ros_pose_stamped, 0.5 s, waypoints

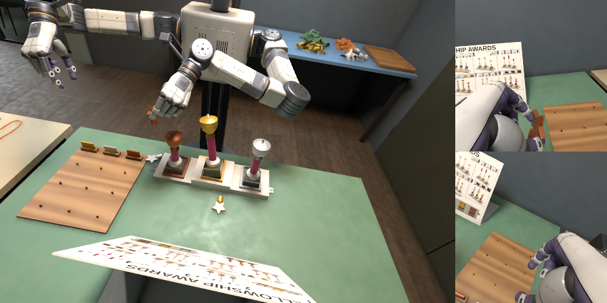R 557 -330 1085, 0 26 -97, 100 0 0, 22, tips 15 21 124, 15 73 126, 6 44 74, -10 40 66, -21 39 60. L 565 -87 1030, 25 -54 -80, -97 -19 -17, 12, tips 15 -28 124, 15 -65 125, 7 -45 64, -10 -43 57, -22 -42 51. Base. Camera 1067 156 1417, -72 -2 -69, -14 98 12
right_pose: {position: {x: 0.5572, y: -0.3303, z: 1.0854}, orientation: {x: -0.700, y: -0.702, z: -0.093, w: 0.093}}
right_gripper: {position: 0.0223}
right_thumb: {thumb_x: 0.0152, thumb_y: 0.0210, thumb_z: 0.1244}
right_index: {index_x: 0.0149, index_y: 0.0728, index_z: 0.1257}
right_middle: {middle_x: 0.0062, middle_y: 0.0437, middle_z: 0.0740}
right_ring: {ring_x: -0.0096, ring_y: 0.0401, ring_z: 0.0662}
right_little: {little_x: -0.0214, little_y: 0.0388, little_z: 0.0597}
left_pose: {position: {x: 0.5648, y: -0.0868, z: 1.0298}, orientation: {x: 0.716, y: -0.624, z: 0.286, w: 0.131}}
left_gripper: {position: 0.0117}
left_thumb: {thumb_x: 0.0152, thumb_y: -0.0282, thumb_z: 0.1241}
left_index: {index_x: 0.0154, index_y: -0.0647, index_z: 0.1252}
left_middle: {middle_x: 0.0066, middle_y: -0.0450, middle_z: 0.0637}
left_ring: {ring_x: -0.0099, ring_y: -0.0426, ring_z: 0.0568}
left_little: {little_x: -0.0217, little_y: -0.0417, little_z: 0.0513}
base: {forward: 0.0000, left: 0.0000, turn_left: 0.000}

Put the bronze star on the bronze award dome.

right_pose: {position: {x: 0.5572, y: -0.3304, z: 1.0853}, orientation: {x: -0.700, y: -0.702, z: -0.092, w: 0.093}}
right_gripper: {position: 0.0225}
right_thumb: {thumb_x: 0.0156, thumb_y: 0.0210, thumb_z: 0.1244}
right_index: {index_x: 0.0148, index_y: 0.0723, index_z: 0.1252}
right_middle: {middle_x: 0.0061, middle_y: 0.0439, middle_z: 0.0743}
right_ring: {ring_x: -0.0097, ring_y: 0.0405, ring_z: 0.0656}
right_little: {little_x: -0.0209, little_y: 0.0389, little_z: 0.0591}
left_pose: {position: {x: 0.5374, y: -0.0338, z: 1.0258}, orientation: {x: 0.740, y: -0.503, z: 0.375, w: 0.241}}
left_gripper: {position: 0.0000}
left_thumb: {thumb_x: 0.0159, thumb_y: -0.0331, thumb_z: 0.1231}
left_index: {index_x: 0.0163, index_y: -0.0599, index_z: 0.1243}
left_middle: {middle_x: 0.0066, middle_y: -0.0438, middle_z: 0.0659}
left_ring: {ring_x: -0.0099, ring_y: -0.0416, ring_z: 0.0590}
left_little: {little_x: -0.0217, little_y: -0.0406, little_z: 0.0528}
base: {forward: 0.0000, left: 0.0002, turn_left: 0.000}
